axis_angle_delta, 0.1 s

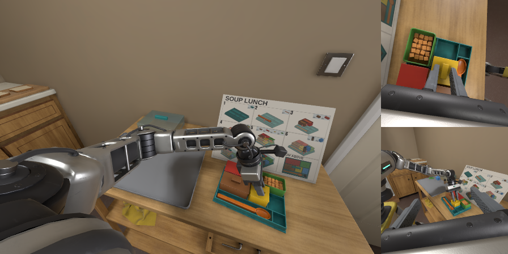R 302 -267 1147, 26 95 -15, 95 -23 21, 110. L 474 34 870, 10 -46 -88, -98 -21 0, 24. Base. Head 37 34. Camera 110 53 1304, 66 50 -56, 60 -80 0

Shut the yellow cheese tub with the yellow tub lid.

right position: 0.0 0.0 0.0
left position: -0.1 0.1 0.8; rotation: 0.82 0.43 -0.37 0.1
base: 0.0 0.0 0.0
head: -0.1 0.0
